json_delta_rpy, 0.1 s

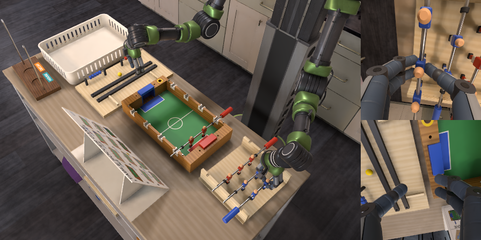R 566 -386 1057, 0 3 -100, 13 99 3, 43, tips 0 -30 145, 12 30 146, -12 29 147. L 548 386 991, 4 11 -99, -5 -99 -11, 8, tips 0 12 144, 12 -13 147, -12 -13 146. Base. Camera 1171 553 2056, -43 -45 -78, -73 68 1

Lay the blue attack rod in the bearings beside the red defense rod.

{"left": {"position": {"x": 1.2, "y": -14.8, "z": 12.3}, "rotation": {"roll": 0.2, "pitch": -0.9, "yaw": 0.0}, "grip": 0.00}}
